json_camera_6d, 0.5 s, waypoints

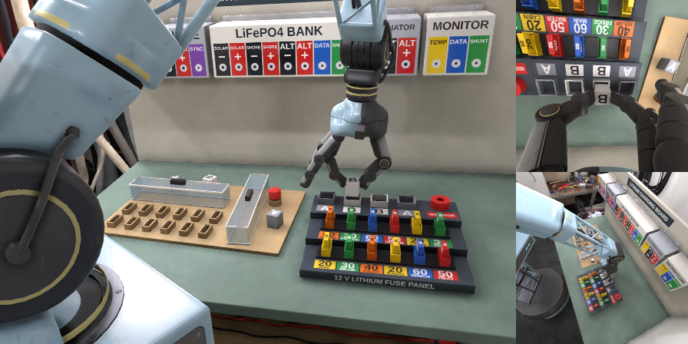R 205 14 954, 1 91 42, -97 -10 22, 20, tips 0 -22 175, 30 99 175, 0 21 177, -30 95 176. Camera 527, -6 -91 -41
{"arm": {"position": [0.205, 0.014, 0.954], "rotation": [-0.239, 0.409, -0.881, -0.971, -0.095, 0.220], "gripper": 0.020, "thumb": [0.000, -0.022, 0.175], "index": [0.030, 0.099, 0.175], "middle": [0.000, 0.021, 0.177], "ring": [-0.030, 0.095, 0.176]}}

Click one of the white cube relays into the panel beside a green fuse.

{"arm": {"position": [0.206, 0.023, 0.957], "rotation": [-0.240, 0.410, -0.880, -0.971, -0.094, 0.221], "gripper": 0.005, "thumb": [0.000, 0.012, 0.156], "index": [0.030, 0.099, 0.175], "middle": [0.000, -0.032, 0.143], "ring": [-0.030, 0.095, 0.177]}}
